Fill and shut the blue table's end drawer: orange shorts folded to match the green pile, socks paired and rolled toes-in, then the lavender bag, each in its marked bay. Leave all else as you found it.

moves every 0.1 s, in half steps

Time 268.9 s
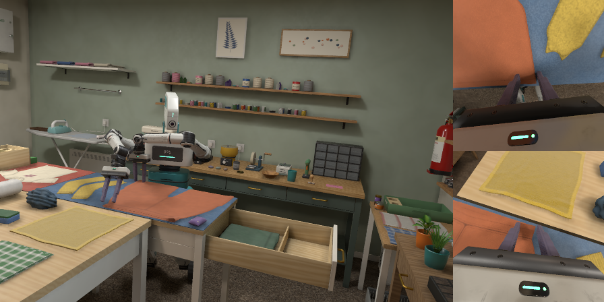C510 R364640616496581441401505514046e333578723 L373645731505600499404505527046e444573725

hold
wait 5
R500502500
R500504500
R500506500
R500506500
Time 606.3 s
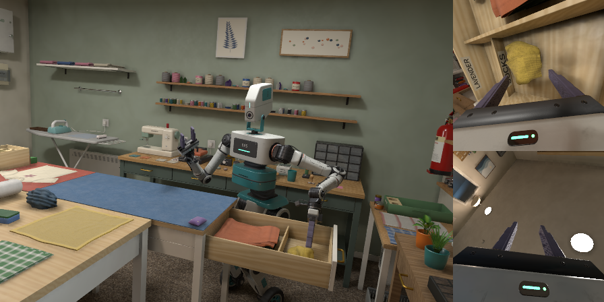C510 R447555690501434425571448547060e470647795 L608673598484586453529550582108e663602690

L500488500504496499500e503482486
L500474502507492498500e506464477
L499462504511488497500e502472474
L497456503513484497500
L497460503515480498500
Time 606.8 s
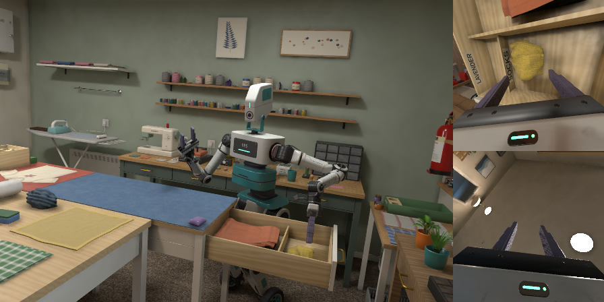C510 R447555690501433425571448547060e470647795 L607665599489590458522543588108e663596684

L497470503515476500495
L496484501512472503500
L497494497509470506500
L495498497506470508500e492506482
L494498499506470508500
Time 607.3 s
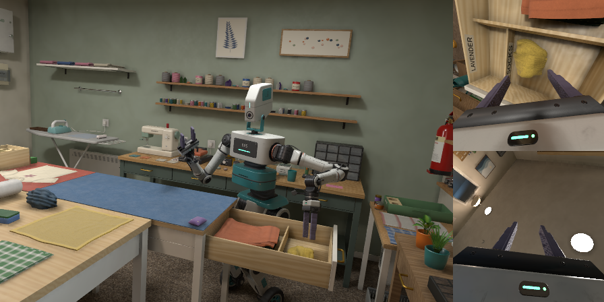C510 R447555690501434425571448547060e470647795 L606660599496594466496534594103e661595676

L495498497506470508495
L493498494506470508500
L493498494506470508495e491502479
L493498494506470508500e490506481
L491500494507470506495e489502477
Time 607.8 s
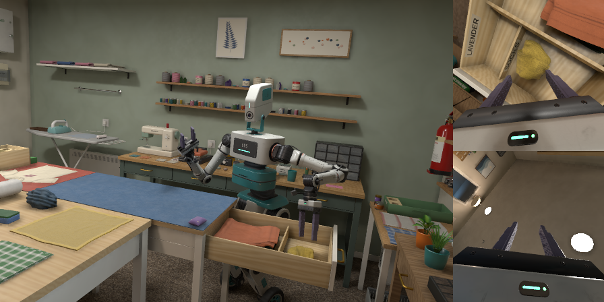C510 R447556690501434425571448547060e470647795 L604660597498596471466526590093e659596670

L491500494507470506500
L492500492506470508495
L490498491506470508500
L490498491506470508495
L490500491506470508500
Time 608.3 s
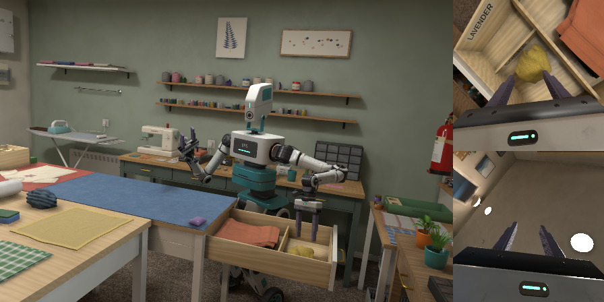C510 R447555690501434425571448547060e470647795 L602659595498597477439517577078e656594664

L492500490504470507495
L491500487506470508500e488500481
L489500487506470508495e485500478
L489500485506470508500e488494481
L489500485506470508495e488492481
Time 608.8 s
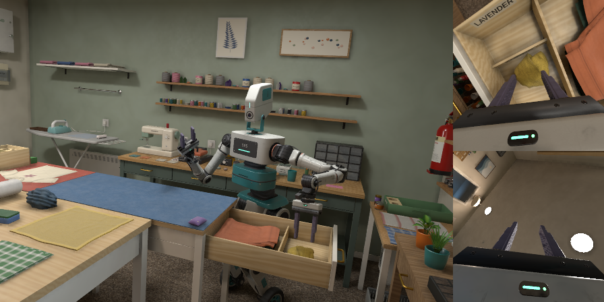C510 R447555690501434425571448547060e470647795 L599660592497598483418508557068e653593658

L487500484506470508500
L489500487505474505495
L490500489503480505500
L494500490503484505495
L496500493503488503500
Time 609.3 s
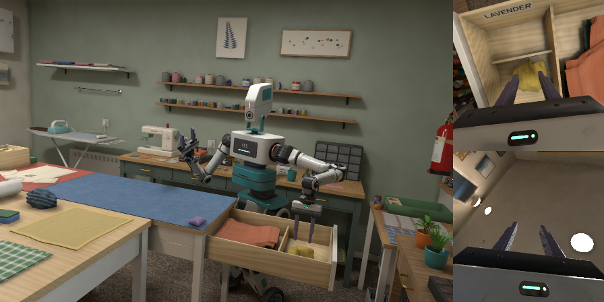C510 R447556690501434425571448547060e470647795 L596660589495599486407501538053e650591654

L499500496502494500495
hold
L500500500498500500495
hold
L500500500500500500496
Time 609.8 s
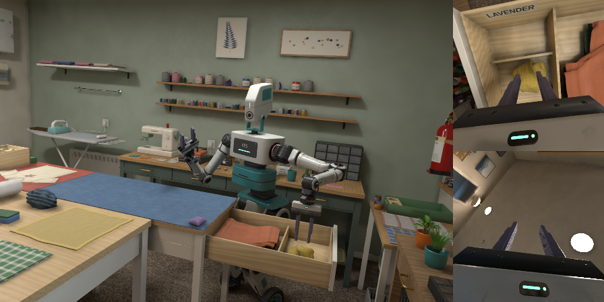C510 R447555690501434425571448547060e470647795 L596660588495599486406500534044e649590653

L500500500500502500503
L500500502500506500500
L501500502500510500514
L503500503500516498500
L503500503500522498509
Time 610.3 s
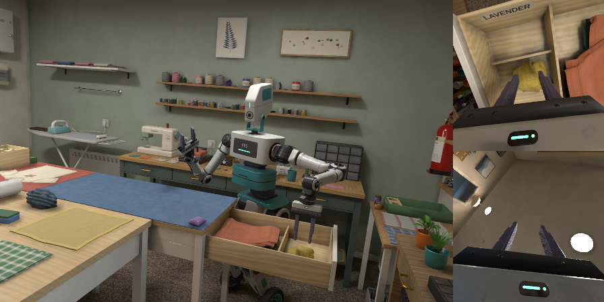C510 R447555690501434425571448547060e470647795 L596660588495599487409501541054e649590653

L503500505500526498500
L505500505501530496510
L505502505501532496500e501504502
L505502505501532496509
L505502505501532496500
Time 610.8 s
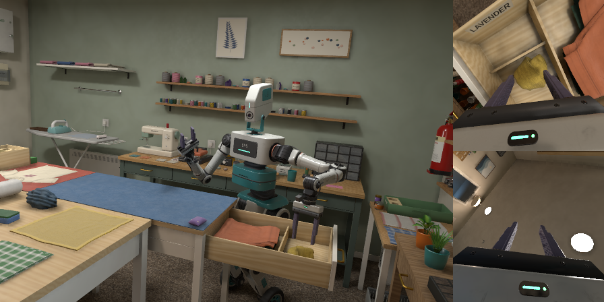C510 R447556690501434425571448547060e470647795 L597660589494599489422503563081e650591654

L505502505501532496510
L505504505501532496500
L503504503501534496509
L503502503501534496500e498506500
L503504505501532496509
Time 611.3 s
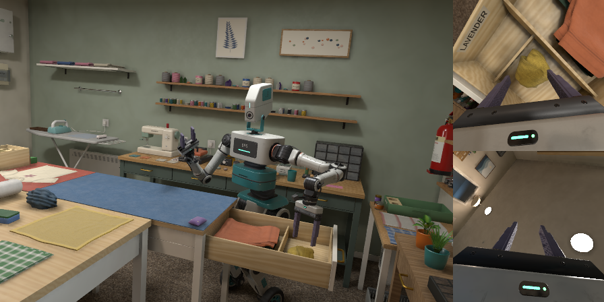C510 R447555690501434425571448547060e470647795 L599661591495600492450505586100e650591654

L503506505501532496500
L503506503501532496500
L503504503501532496500
L503504503501532496500
L503506503499532496500
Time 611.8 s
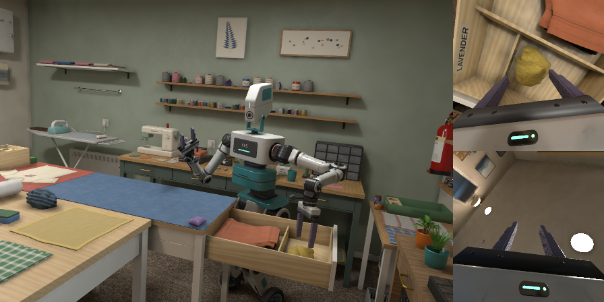C510 R447556690501434425571448547060e470647795 L600662592497600494479505598109e650590654

L501506502499532496503
L501506502501532496500
L501508502501532496500
L501508502501532496500
L503510503500532498500e498508500
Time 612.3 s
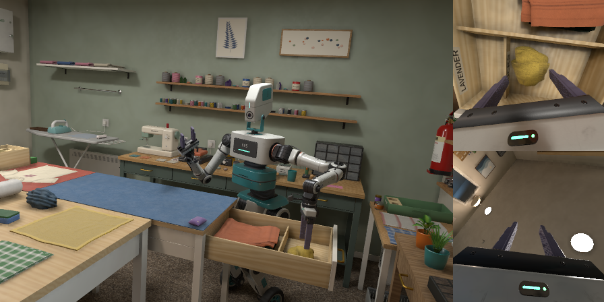C510 R447555690501434425571448547060e470647795 L600664593499600495511505599112e649589653

L503520503500532498500
L501530502500530500500
L500540500500522500500
L500544500500510500500e493484488
L500544500e493480488
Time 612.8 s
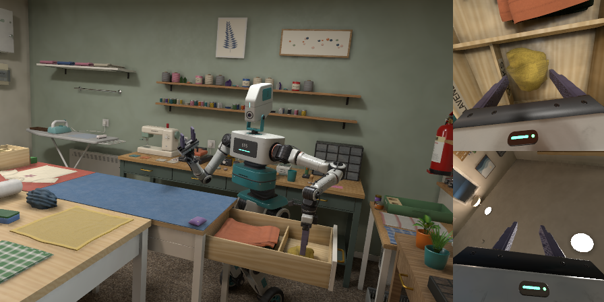C510 R447556690501434425571448547060e470647795 L600672593499600495533505594112e648588652

L500538500e491486487
L500524500500500500500e494494492
L500508500500500500497e499496498
hold
hold
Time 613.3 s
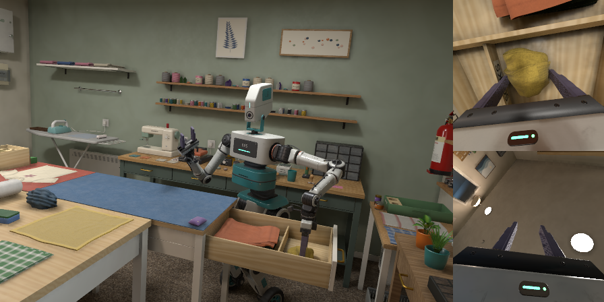C510 R447556690501434425571448547060e470647795 L600679593499600495533505594112e647586650

L502500500500500500509
hold
hold
hold
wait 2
L498500500504502499495
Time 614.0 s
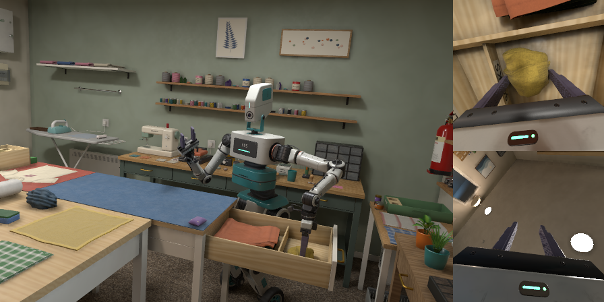C510 R447555690501434425571448547060e470647795 L601679593499600495533505594111e647586650

L498502500509502498500
L498502500507500498500
L498502500
hold
L499500498500500500495
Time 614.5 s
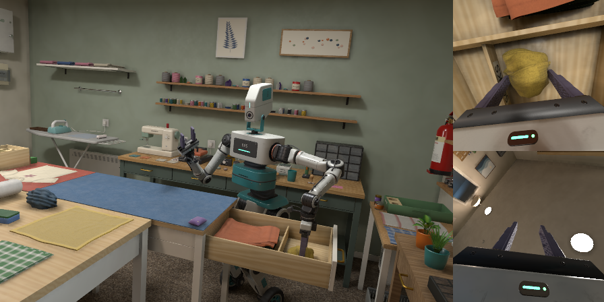C510 R447555690501434425571448547060e470647795 L600679593500600500534500594106e645585647

hold
L499498498500500500495
L500494498
L500492498500500500495
L500490500
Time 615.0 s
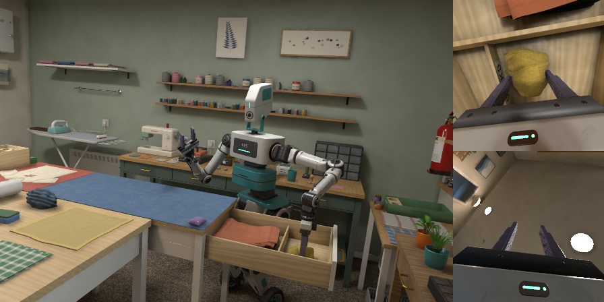C510 R447555690501434425571448547060e470647795 L600678592500600500534500594092e645584647

L500488500500500500495
L500488500
L500490500500500500495
hold
L500498500500500500495
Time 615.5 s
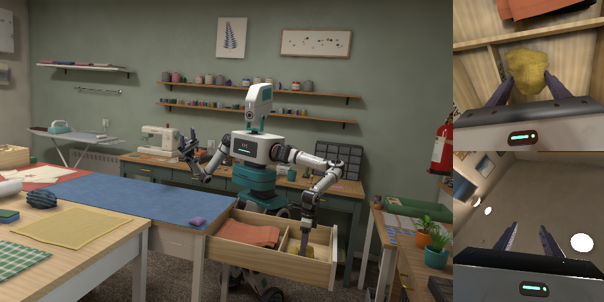C510 R447555690501433425571448547060e470647795 L600675592500600500534500594082e645585648

hold
L500500500500500500495
hold
L500502500500500500495
hold
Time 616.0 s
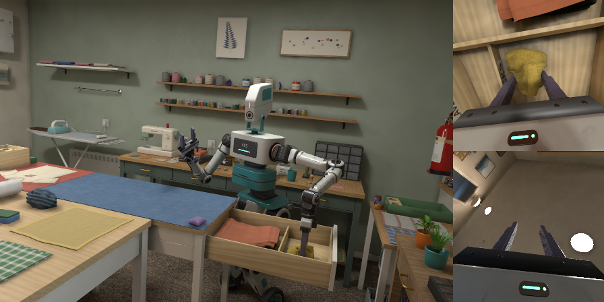C510 R447555690501433425571448547060e470647795 L600675592500600500534500594067e645585648

L500500500500500500495
hold
L500500500500500500495
hold
L500500500500500500495
